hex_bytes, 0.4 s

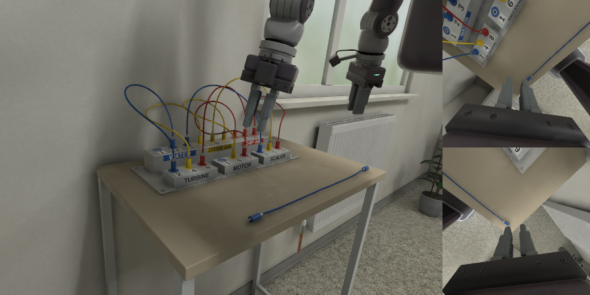R 393 98 771, 6 97 21, -11 -21 97, 18. L 75 110 530, -20 98 -3, 91 17 -38, 18. Base. Camera 284, 2 30 95, 100 -6 0

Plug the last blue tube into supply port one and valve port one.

65A72195782E51D60DCDD64597F9697C14F0A21CDC800800800
